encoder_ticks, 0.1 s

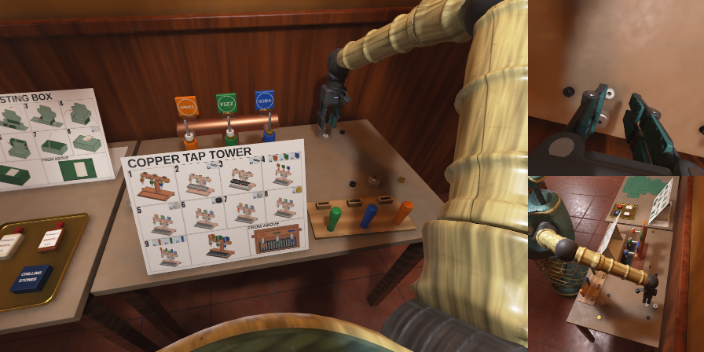R joints 133 41 8 76 -39 -59 10, 807 -611 805, 0 1 -100, 24 97 1, 37. Torso joints 469. Base. Camera 126 -34 1321, 66 -29 -69, -40 -92 0
3563,2517,2140,2911,1603,1374,2156,37,469,0,0,2048

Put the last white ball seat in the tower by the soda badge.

3530,2522,2147,2893,1598,1392,2148,37,469,0,0,2048
